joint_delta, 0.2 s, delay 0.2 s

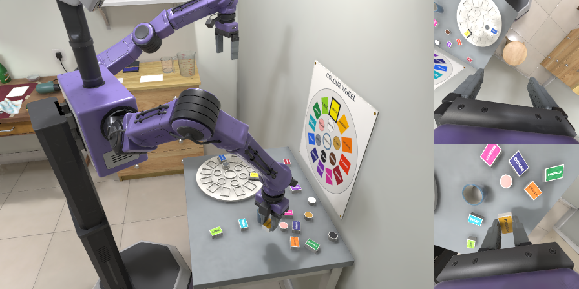R joints 158 51 -26 107 116 44 -29, 377 -518 93, 0 0 -100, 24 -97 0, 27. L joints 123 -12 61 20 8 -141 86, 587 22 468, 0 0 -100, 0 100 0, 94. Torso joints 839. Base. Camera -88 -954 864, 43 69 -59, 84 -55 -3

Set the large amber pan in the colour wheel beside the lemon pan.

R447486604532446507421497 L500500500499500500500500 B500500500
